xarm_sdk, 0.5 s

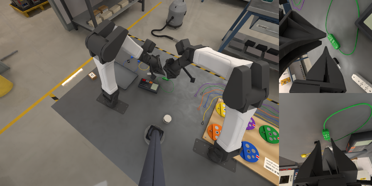R 375 58 37, -3 51 -86, -100 -9 -2, 26. L 371 96 42, 35 -72 -61, -26 55 -80, 0. Camera -103 30 626, 42 22 -88, 46 -89 0
right.set_servo_cartesian([375.3, 58.0, 37.2, -178.8, 30.4, -84.3])
right.set_gripper_position(292)
left.set_servo_cartesian([371.1, 95.8, 42.5, -127.3, 0.4, -154.3])
left.set_gripper_position(0)

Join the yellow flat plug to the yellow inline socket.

right.set_servo_cartesian([373.8, 52.2, 44.3, -179.4, 30.0, -84.6])
right.set_gripper_position(144)
left.set_servo_cartesian([366.2, 100.0, 46.7, -128.4, -0.3, -154.5])
left.set_gripper_position(324)
